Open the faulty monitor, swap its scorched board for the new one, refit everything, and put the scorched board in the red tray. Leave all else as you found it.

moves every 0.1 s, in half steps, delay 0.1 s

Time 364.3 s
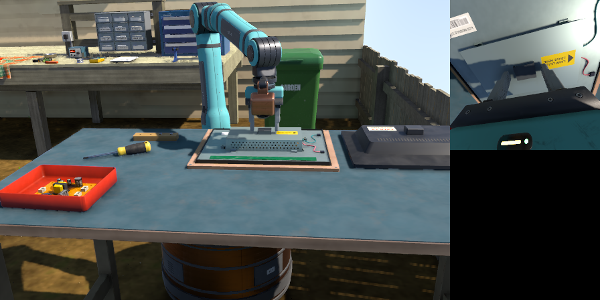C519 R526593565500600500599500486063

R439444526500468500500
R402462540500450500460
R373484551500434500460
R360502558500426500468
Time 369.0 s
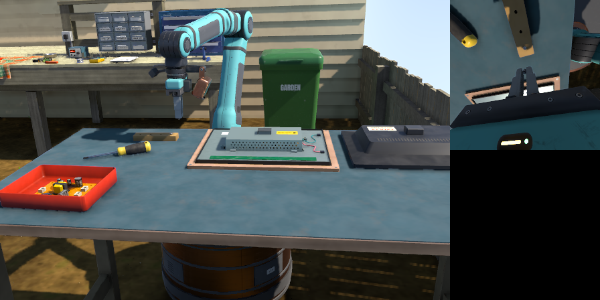C519 R464590593499600500514500599007

R639498468
R641498468
R641498468
R645498467
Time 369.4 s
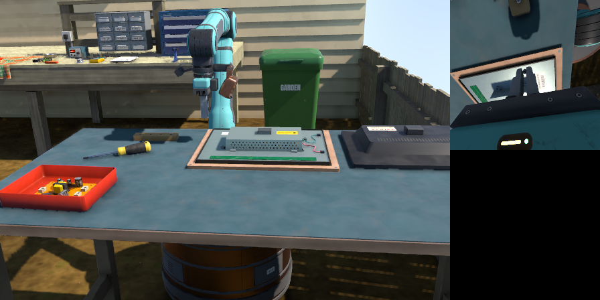C519 R485589588499600500514500599007

R649496467
R657496466
R663496465
R667498464
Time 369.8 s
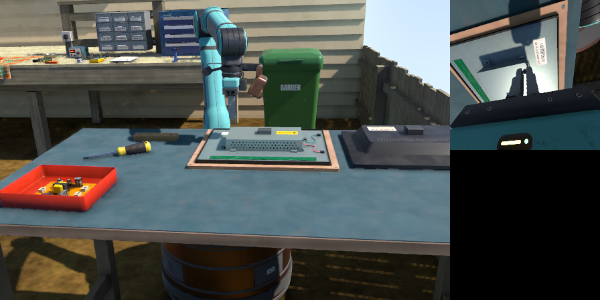C519 R509588582499600500514500599007

R669496464
R671498464
R669498464
R665502465
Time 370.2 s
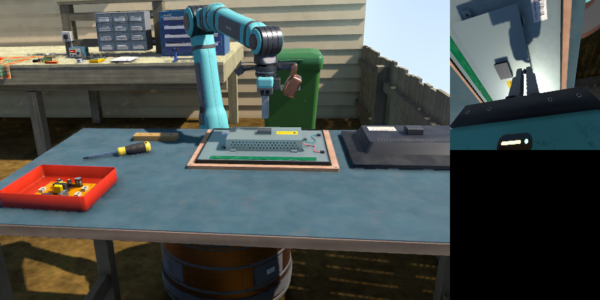C519 R535588576499600500514500599007

R651510467
R614532476
R573554486
R536560495
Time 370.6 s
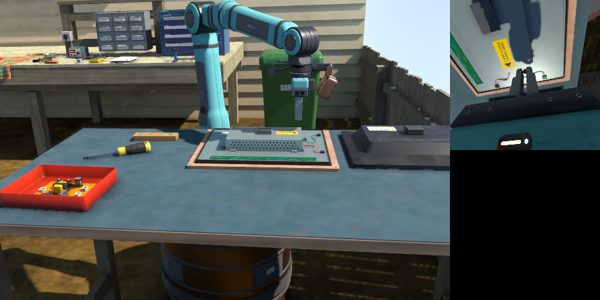C519 R557590571499600500514500599007

R514552498
R504532499
hold
hold
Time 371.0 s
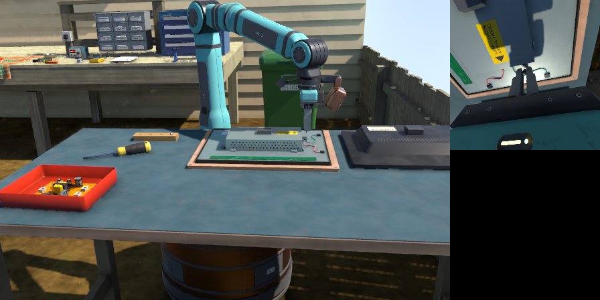C519 R560598571500600500514500599007

hold
hold
R496506503
R492516503
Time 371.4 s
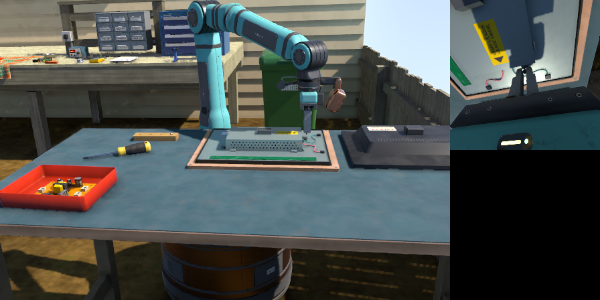C519 R560599571500600500514500599007

R492520503
R494520503
hold
hold
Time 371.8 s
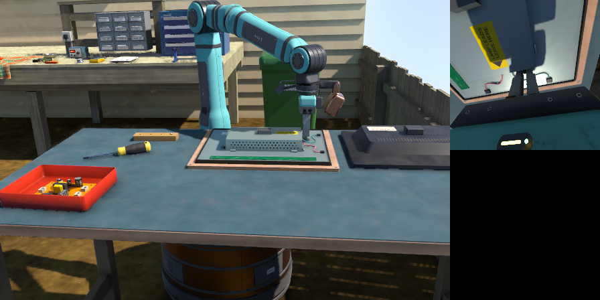C519 R559602571500600500514500599007

hold
R498498502500500502500
R498492502
R498488502
R498484502
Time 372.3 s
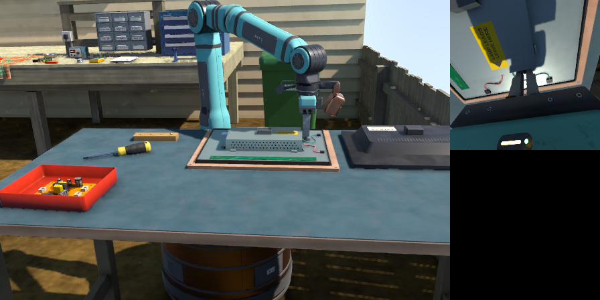C519 R559601571499600500514500599007

hold
hold
hold
hold
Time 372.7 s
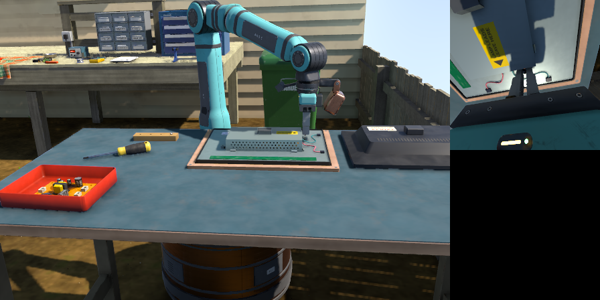C519 R559600571499600500514500599007

R500502502
R500508502
R500514502
R498514502
hold
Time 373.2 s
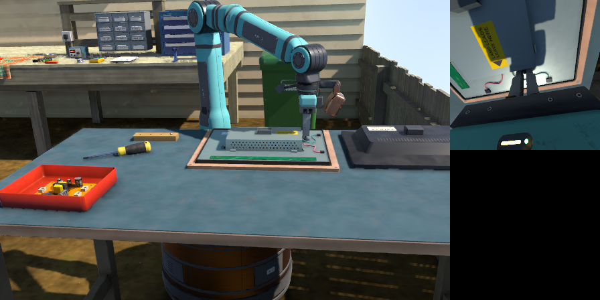C519 R559602571499600500514500599008

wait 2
R498498502
R498492502
R498488502
R498484502
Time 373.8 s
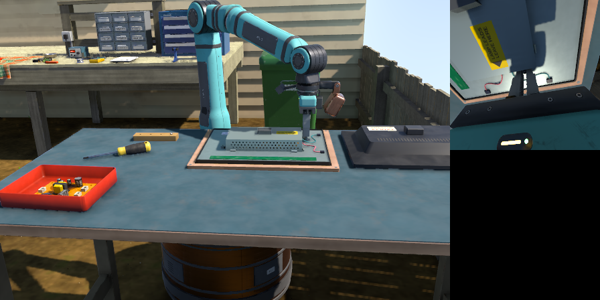C519 R559601571499600500514500599007

hold
hold
hold
R500496502
hold
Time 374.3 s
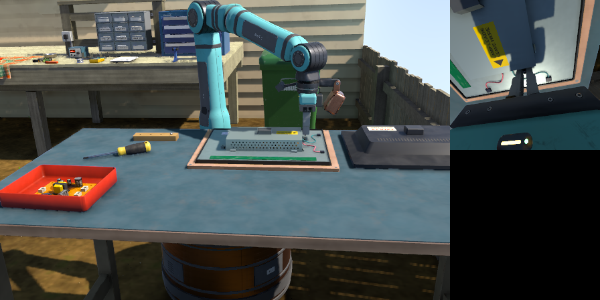C519 R559600571499600500514500599007

hold
R498504502
R496510503
R496514503
R496512503
R498508502
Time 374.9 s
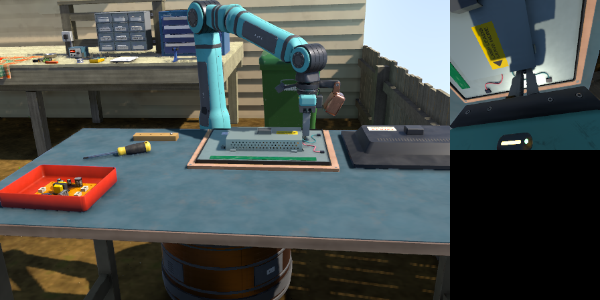C519 R559602571499600500514500599007

R498504502
hold
hold
hold
